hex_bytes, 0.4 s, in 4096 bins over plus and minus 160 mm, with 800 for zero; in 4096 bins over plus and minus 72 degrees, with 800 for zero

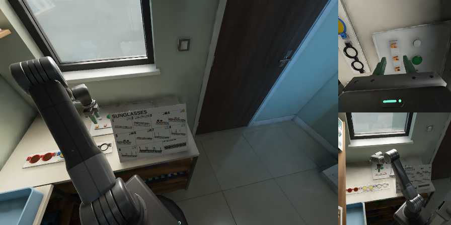R -490 681 611, 0 100 -1, -14 1 99, 48. Base. Head -46 45. Camera 777, 0 71 70, 100 0 0

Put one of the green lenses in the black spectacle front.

5DBBC687C7F880182B831800800800800800
